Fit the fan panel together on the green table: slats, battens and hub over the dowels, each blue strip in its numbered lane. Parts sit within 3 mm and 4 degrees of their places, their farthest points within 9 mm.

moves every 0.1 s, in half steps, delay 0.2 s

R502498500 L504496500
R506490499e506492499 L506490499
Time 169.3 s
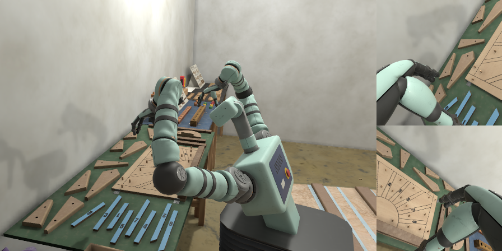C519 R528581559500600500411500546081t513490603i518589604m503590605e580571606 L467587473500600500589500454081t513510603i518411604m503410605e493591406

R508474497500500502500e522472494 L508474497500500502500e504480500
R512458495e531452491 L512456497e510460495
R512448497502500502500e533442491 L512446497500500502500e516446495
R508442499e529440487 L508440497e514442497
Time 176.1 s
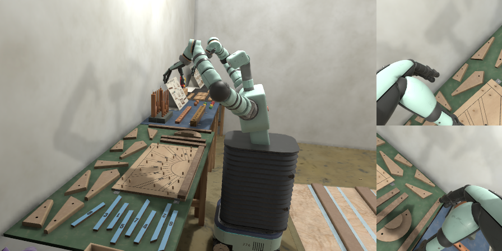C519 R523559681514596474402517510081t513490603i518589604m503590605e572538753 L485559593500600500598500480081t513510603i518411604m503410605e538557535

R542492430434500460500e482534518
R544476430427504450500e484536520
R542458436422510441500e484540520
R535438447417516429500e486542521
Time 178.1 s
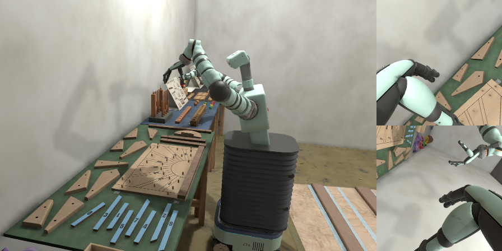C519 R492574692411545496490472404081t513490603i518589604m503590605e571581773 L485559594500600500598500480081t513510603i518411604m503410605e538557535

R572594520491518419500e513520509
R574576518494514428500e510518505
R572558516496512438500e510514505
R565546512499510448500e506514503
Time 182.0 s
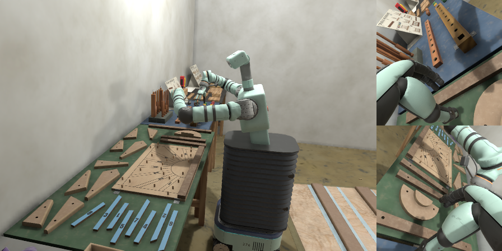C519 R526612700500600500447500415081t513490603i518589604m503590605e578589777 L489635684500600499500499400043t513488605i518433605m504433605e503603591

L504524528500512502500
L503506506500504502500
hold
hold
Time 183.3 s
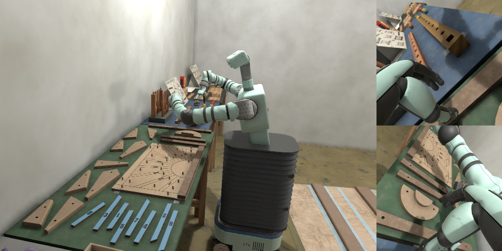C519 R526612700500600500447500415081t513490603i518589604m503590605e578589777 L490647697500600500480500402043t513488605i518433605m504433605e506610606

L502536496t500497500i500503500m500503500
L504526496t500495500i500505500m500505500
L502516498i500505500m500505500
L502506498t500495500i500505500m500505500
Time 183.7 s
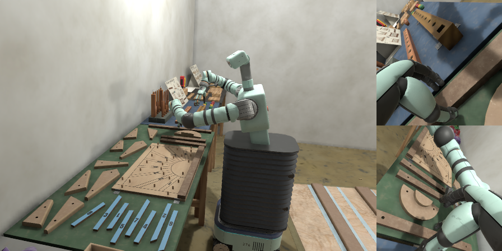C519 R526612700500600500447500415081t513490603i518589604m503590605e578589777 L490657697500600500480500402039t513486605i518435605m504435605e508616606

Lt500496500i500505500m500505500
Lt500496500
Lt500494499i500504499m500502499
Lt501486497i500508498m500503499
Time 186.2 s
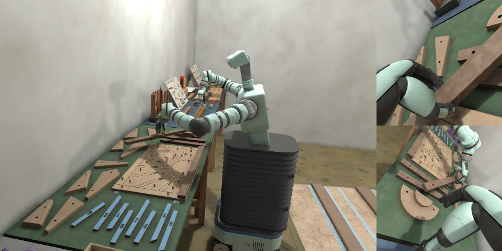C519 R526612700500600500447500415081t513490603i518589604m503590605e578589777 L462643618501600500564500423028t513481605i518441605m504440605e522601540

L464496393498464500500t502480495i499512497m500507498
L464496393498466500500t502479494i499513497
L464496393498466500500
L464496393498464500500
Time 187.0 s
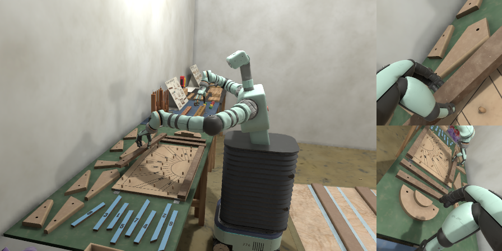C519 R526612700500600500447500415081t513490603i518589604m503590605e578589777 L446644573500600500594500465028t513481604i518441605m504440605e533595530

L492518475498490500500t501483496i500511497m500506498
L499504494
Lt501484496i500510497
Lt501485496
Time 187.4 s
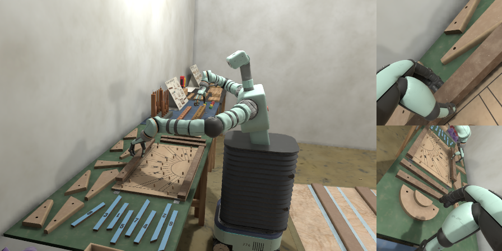C519 R526612700500600500447500415081t513490603i518589604m503590605e578589777 L441649560501600500598499480028t514481605i517441605m504441605e533597530

hold
Lt501484496
L502494504t501481495i499512497m500506498
L505494506t501479494i499513497m500507498
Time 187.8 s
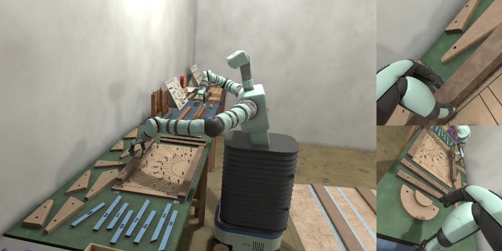C519 R526612700500600500447500415081t513490603i518589604m503590605e578589777 L441650560501600500598499480028t513482605i518441605m504441605e533597530

L504494504
hold
hold
L502494502500502502500t501481495i500512497
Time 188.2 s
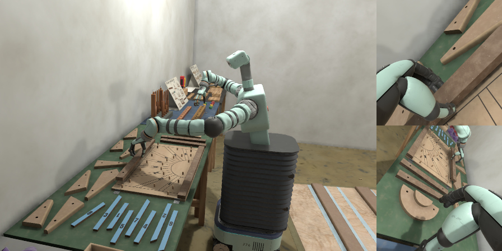C519 R526612700500600500447500415081t513490603i518589604m503590605e578589777 L441649560501600500598499480028t513481604i517441605m504441605e533597530

L500494502498504504500t501482495
L502498502t501483496i500511497m500506498
L502502502
L502504502t501484496
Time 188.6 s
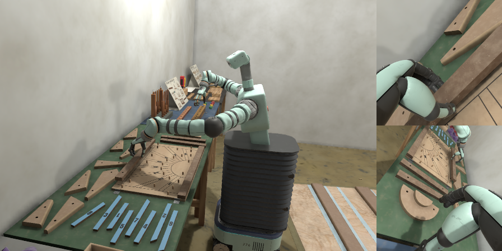C519 R526612700500600500447500415081t513490603i518589604m503590605e578589777 L441649560499600500598501479028t513481604i517441605m504441605e533597529

L502504500
L502504500i500510497
L502508502t501480495i500513497m500507498
L502512502t503469488i499520493m500511496
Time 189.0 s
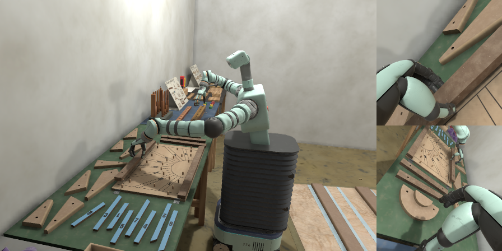C519 R526612700500600500447500415081t513490603i518589604m503590605e578589777 L441651560499600499598501478028t513482605i517441605m503441605e533598530

L502518502t503465485i499523491m501512495
L502522500t503464484i499524491m501513495
L502522500t504464485
L502520500
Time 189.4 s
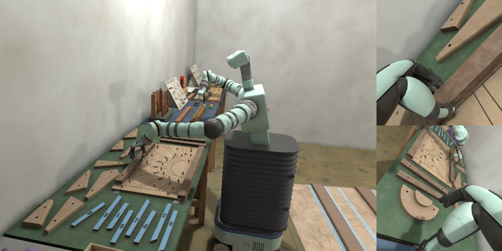C519 R526612700500600500447500415081t513490603i518589604m503590605e578589777 L441655560499600499598501478027t513481604i517442605m503441605e533600530

L502518498
hold
hold
L502504498t503472490i502518494m500509497
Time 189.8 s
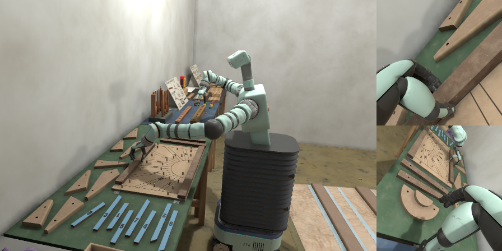C519 R527612700500600500447500415081t513490603i518589604m503590605e578589777 L441656561498600499598502478027t512481604i514442605m504442605e532601530

L502492498t501490498i501506499m500503499
L502492498t500501500i500499500m500499500
Lt500501500i499499500m500499500
Lt500501500i499498500m500498500
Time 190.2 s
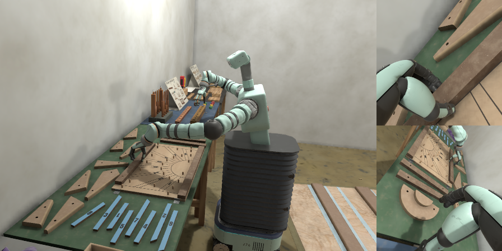C519 R526612700500600500447500415081t513490603i518589604m503590605e578589777 L441656561499600499598501478028t513482604i515442605m503441605e532600530

L504488500t499501500i499498500m500498500
L507462505500502500500t500506499i500494500m500495500e498480500
L514440519500508500500t500504500i501495500m500496500
L535446551500526500500t500504500i502494500m500495500
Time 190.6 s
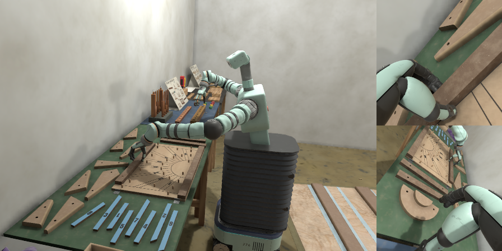C519 R526612700500600500447500415081t513490603i518589604m503590605e578589777 L441654560499600499598501478033t512484605i514439605m503438605e533598530

L556462583500542498500i502498500
L567480598500550498500i502499500
L567492602502552500500t500499500i502500500
L568498604502552498500t500499500
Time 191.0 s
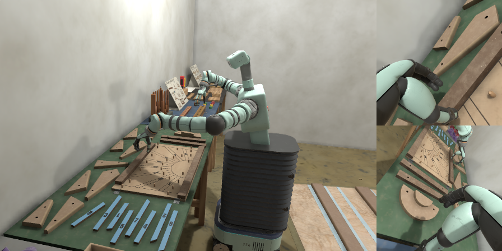C519 R526612700500600500447500415081t513490603i518589604m503590605e578589777 L448645571499600499592501461043t512489604i516433605m503433605e535594528

L568498604502552498500
L570498604502554500500
L570498606500554500500
L570498606500552498500
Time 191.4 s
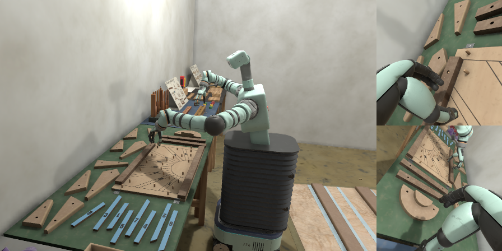C519 R526612700500600500447500415081t513490603i518589604m503590605e578589777 L462644593499600500570500429043t512488604i517433605m503433605e534595529

L568498604502552498500
L568498604502554498500
L570498604500554498500
L569498602500552500500
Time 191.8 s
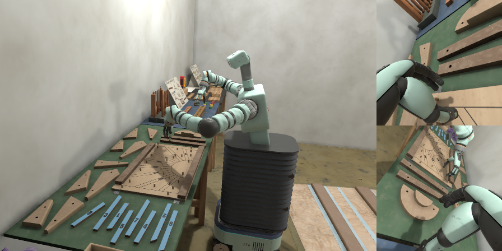C519 R526612700500600500447500415081t513490603i518589604m503590605e578589777 L477644616499600500537500407043t512488604i518433605m503433605e527600535

L565498599502550500500
L556504583502542498500
L542510563500530500500
L523506532500516500500
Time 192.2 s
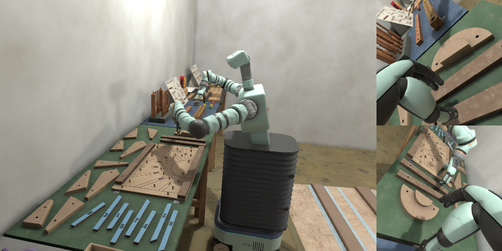C519 R526612700500600500447500415081t513490603i518589604m503590605e578589777 L494645641500600500493500400043t512488604i518433605m503433605e515608552

L509500507
hold
hold
hold
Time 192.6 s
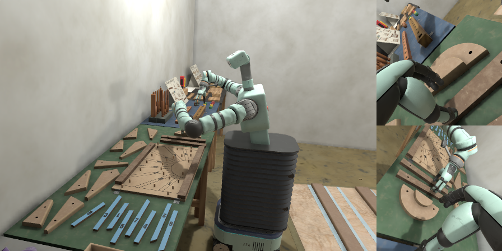C519 R526612700500600500447500415081t513490603i518589604m503590605e578589777 L498646648500600499482499402043t512488604i518433605m503433605e513610556

hold
hold
L500498496
hold
hold
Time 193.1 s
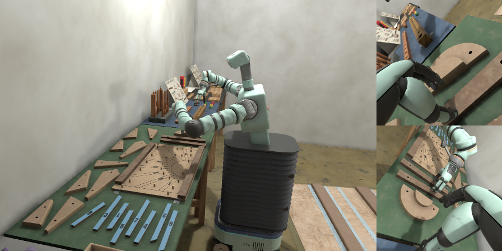C519 R526612700500600500447500415081t513490603i518589604m503590605e578589777 L498646648500600500482500402043t512488604i518433605m503433605e513610556

hold
L504520500
L504540500
L502542500
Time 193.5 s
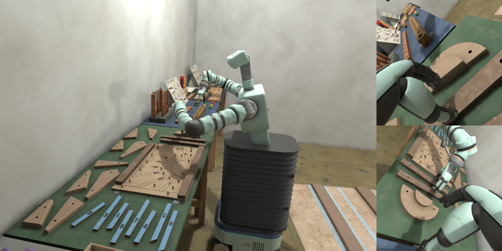C519 R526612700500600500447500415081t513490603i518589604m503590605e578589777 L497647647500600500482500402043t512488604i518433605m503433605e513610556

L502534500t500497500i500502500m500502500
L502526500t500495500i500505500m500508500
L502518500m500507500
L502508498t500495500i500504500
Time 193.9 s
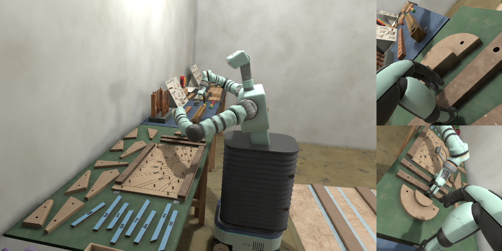C519 R526612700500600500447500415081t513490603i518589604m503590605e578589777 L498656647500600500482500402041t512487604i517434605m503434605e514615556

L502500498502500500500t500496500i500505500
L502496500t500496500m500499500
Li500501500m500501500
Lt501489498i500505499m500504499
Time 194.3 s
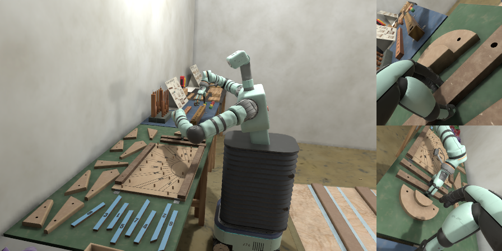C519 R526612700500600500447500415081t513490603i518589604m503590605e578589777 L498658647500600500482500402031t512483605i517439605m503439605e515617556

L502494500t502482495i500510497m500506498
L502484498t502481494i500512497m500507498
L502468496t502480494i500514496m500509498
L497448488
L492436475
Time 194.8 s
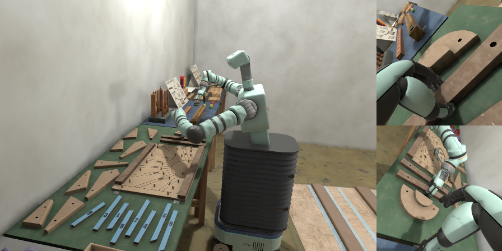C519 R526612700500600500447500415081t513490603i518589604m503590605e578589777 L498657647500600500482500402028t513480604i518440605m503440605e515616556

L479444440500502500500i499513497
L467464405
L460486387500502500500
L460502389500504500500
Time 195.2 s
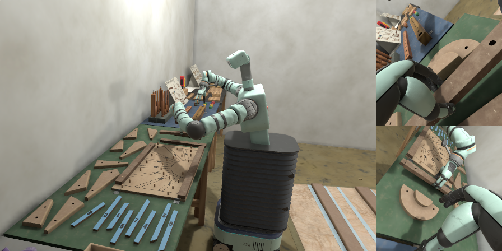C519 R526612700500600500447500415081t513490603i518589604m503590605e578589777 L495646641500600500482500402028t513481604i518441605m503440605e516608551

L468520412
L479532440
L491522469
L499506490498500500500
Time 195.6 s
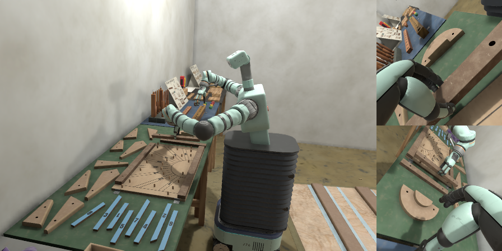C519 R526612700500600500447500415081t513490603i518589604m503590605e578589777 L486646618500600501480501402028t513481604i518441605m503440605e524605539

hold
L502496500
Lt500479493i500514496
L502496500500502502500t500478493i500515496
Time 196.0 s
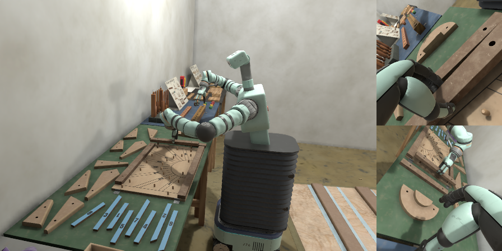C519 R526612700500600500447500415081t513490603i518589604m503590605e578589777 L485650614500600500480500402028t513481604i518441605m503440605e526606537

L502496502500506504500m501509497
L502500502t501477493i499515496
L502504500
L502504500t502479494i499513496
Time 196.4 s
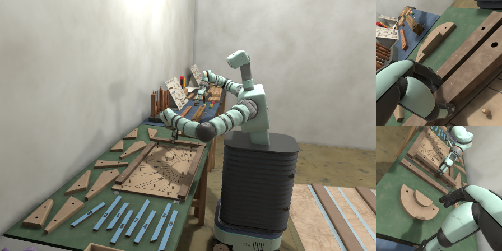C519 R526612700500600500447500415081t513490603i518589604m503590605e578589777 L485650614498600501477500403028t512481604i518441605m503440605e526606537

L502504500
L504508498t502481495i499512497m500508498
L504510498t503477493i499514496m500509497
L504516500t504467487i499521493m500513496
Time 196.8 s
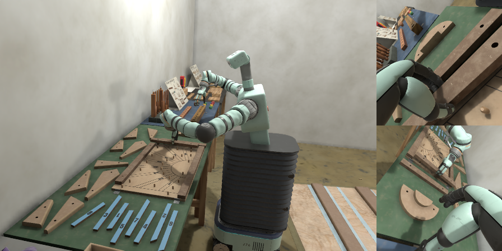C519 R526612700500600500447500415081t513490603i518589604m503590605e578589777 L485652614498600501477500403028t512481604i518441605m504440605e526607538

L504526500t505466486i500522492m501513495
L502534498
L502536500t506465485
L502522500t504471486i499519493m500512496
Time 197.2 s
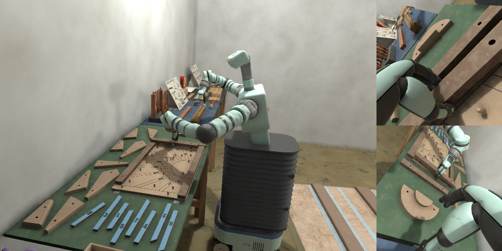C519 R526612700500600500447500415081t513490603i518589604m503590605e578589777 L485654614498600501477500403027t511481604i518442605m504441605e526609538

L502506498498500500500t502489496i499507499m499504501
Lt503496500i499505500m499501502
L502506496t503500502i499502501
hold
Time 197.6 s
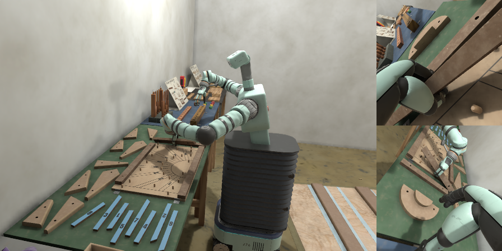C519 R526612700500600500447500415081t513490603i518589604m503590605e578589777 L485657615499600500477500403000t512459598i518456601m504454601e526611538

L502506496t503495499
L502504496t504493498i500504500m500502501
L500502498m500502500
L502498498t504492497i500505499m500502500
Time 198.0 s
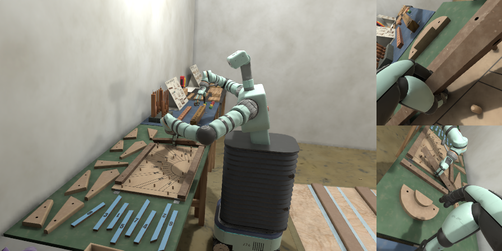C519 R526612700500600500447500415081t513490603i518589604m503590605e578589777 L485657614499600500477500403000t512462601i517456602m503454603e526611538

L502494498i499506498m500502499
L502490498502500500500t503491497
L504488500510500501500i499508497m500502500
L506486501520498500500
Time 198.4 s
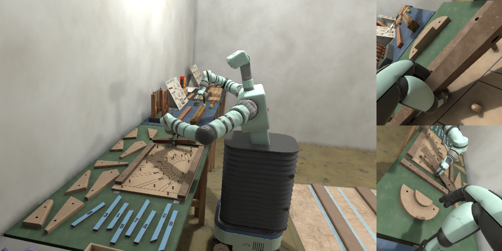C519 R526612700500600500447500415081t513490603i518589604m503590605e578589777 L485657614499600500477500403000t513461601i518455604m503455603e526610538

L506486501526498498500t503491496i499510496
L506488501530498497500m501503499
L506488501532498499500
L506488501530496499500t503490496m500502500
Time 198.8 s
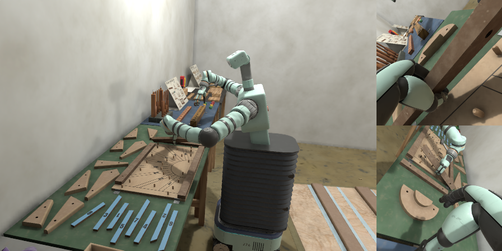C519 R526612700500600500447500415081t513490603i518589604m503590605e578589777 L486654615500599516478516404000t513461601i517455604m503456603e529612535

L506488501528496498500i500511496m500501500e519520492
L506490499524498500500
L504494500514498501500m500502499
L502496500504500500500t503489495i499511495
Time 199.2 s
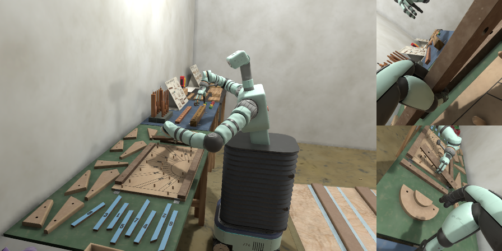C519 R526612700500600500447500415081t513490603i518589604m503590605e578589777 L487652616500593538481537409000t513461602i518455604m504456604e535617533

hold
hold
Lm500501500
Li499511495
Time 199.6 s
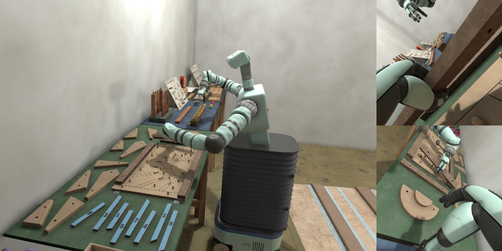C519 R526612700500600500447500415081t513490603i518589604m503590605e578589777 L487652616500591541481541411000t513461602i518455604m503457604e536618532

L504496502
hold
Lt504489495
hold
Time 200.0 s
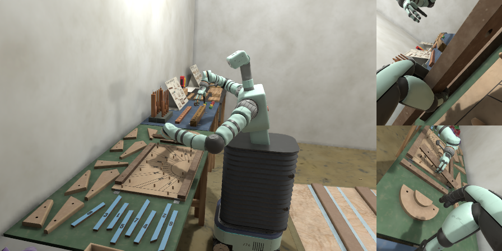C519 R526612700500600500447500415081t513490603i518589604m503590605e578589777 L487652616500591541481541411000t513461602i518456604m503456604e536618532

hold
L503494486504494504500
L503494470507488507500
L502496454509484509500
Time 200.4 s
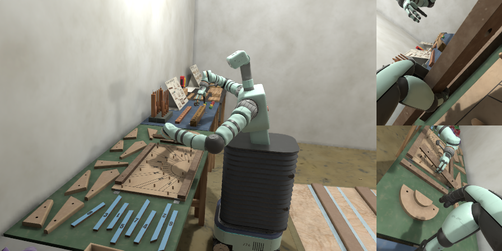C519 R526612700500600500447500415081t513490603i518589604m503590605e578589777 L487652616500591542482541411000t513461602i518455604m503456604e536618532

L501498446509482509500
L501504444505482508500i498512495
L500508450502484504500t504488495
L501512462500488502500e529516491
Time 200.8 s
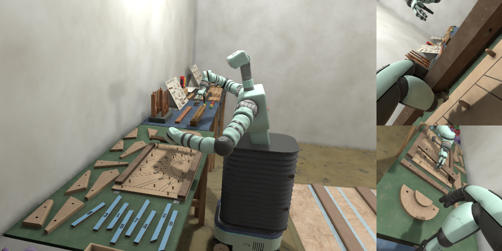C519 R526612700500600500447500415081t513490603i518589604m503590605e578589777 L487652604487588546491546411000t513461602i518455604m503456604e549618524

L502514474500492500500m500504498e520522498
L501514488
L502512498500498500500
Lm501502499
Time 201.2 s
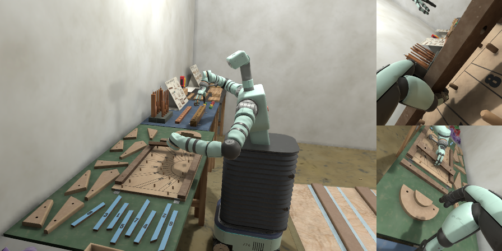C519 R526612700500600500447500415081t513490603i518589604m503590605e578589777 L486655598484587546497546411000t513461602i517455604m503458604e553620523

hold
Li500513494
hold
Lt503491496i500509496
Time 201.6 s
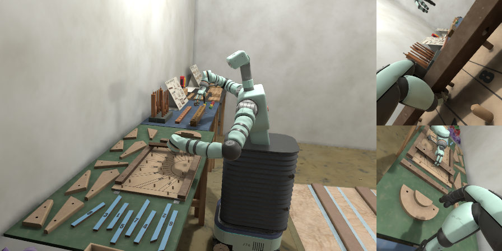C519 R526612700500600500447500415081t513490603i518589604m503590605e578589777 L486657598483587546497546411000t513461602i517455604m504458603e554622523

Lt501497499i499503499m500501500
L502496500t500501500i499499500m500499500
Lt500502500i499499500m500499500
Lt500502500i499499500m500498500
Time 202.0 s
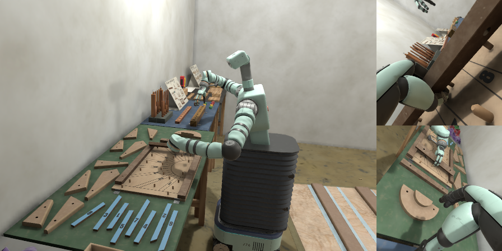C519 R526612700500600500447500415081t513490603i518589604m503590605e578589777 L486657598484587546497546411000t513462602i518454605m504457604e554622523

Lt500503500i499498500m500497500
Lt500508501i499494500m500492500
Lt500518502i500487500m500486501
Lt500528502i501484500m500483501
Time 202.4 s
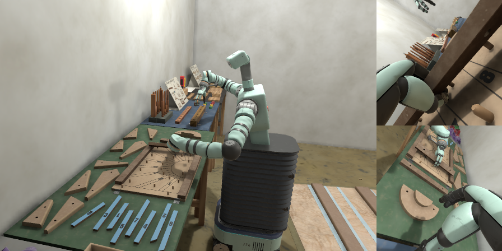C519 R526612700500600500447500415081t513490603i518589604m503590605e578589777 L486657598483587546497546411000t513463602i517452605m504455604e554622523

Lt500536501i501484500m500482501
Lt500537500
Lt501537499
Lt502535498m500497500
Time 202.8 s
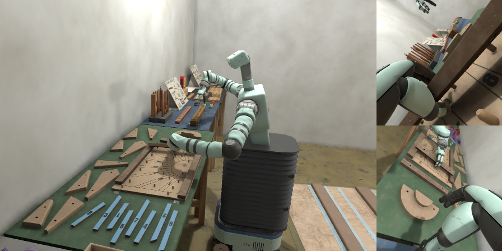C519 R526612700500600500447500415081t513490603i518589604m503590605e578589777 L486655598483587546497546412029t512476601i517434605m504435605e554621523

Lt503534498
Lt503533497
L499512490t504531498
L497510488500500498500t504529498
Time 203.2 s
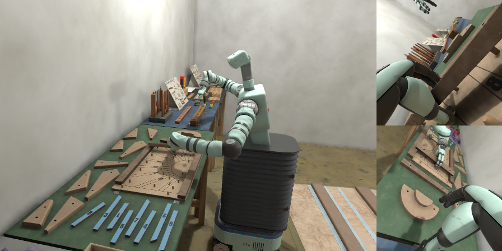C519 R526612701500600500447500415081t513490603i518589604m503590605e578589777 L486654598483587546497546411042t512485602i517431605m504431605e554621523

L497510488498502498500t505525498
L499508488494502497500t505521497
L499506488490504495500t505518497
L501506490486506495500t505514498
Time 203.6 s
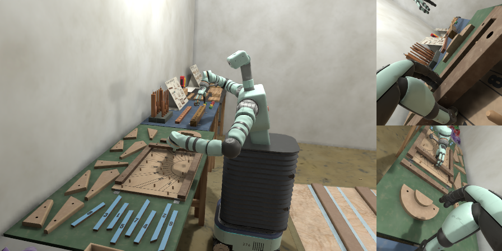C519 R526612700500600500447500415081t513490603i518589604m503590605e578589777 L486653597484588544497544410045t514488603i517431605m504431605e553619523

L501504492486506495500t504512499
L501504492485504493500t502510499
L501502492485504493500t500509499
L501502492484506495500t499508499
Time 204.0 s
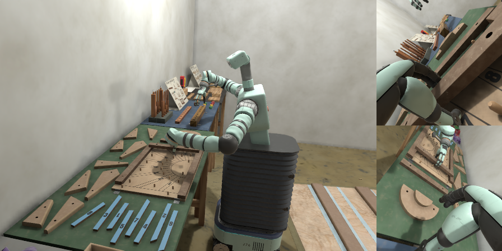C519 R526612700500600500447500415081t513490603i518589604m503590605e578589777 L486654595489593535495534406052t517495601i517431605m504431605e550615522

L499502494484506495500t498505499
L499500494486506495500t497503500
L499500494486506497500t496500501
L501498494484504497500t497492503m499500500
